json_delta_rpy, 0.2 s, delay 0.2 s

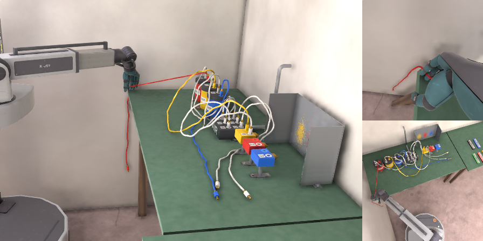R 457 579 825, -9 -8 -99, 3 100 -8, 43, tips 15 19 122, 21 78 123, 3 75 122, -12 76 120, -27 77 107. Base. Camera 1001 -1479 1518, -11 92 -38, 99 14 5

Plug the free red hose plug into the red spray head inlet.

{"arm": {"position": {"x": 11.5, "y": -16.9, "z": 0.0}, "rotation": {"roll": 0.3, "pitch": 0.0, "yaw": 1.9}, "grip": 0.49, "middle": {"middle_x": 0.5, "middle_y": 1.2, "middle_z": 0.2}}, "base": {"forward": 0.0, "left": 0.0, "turn_left": 0.1}}
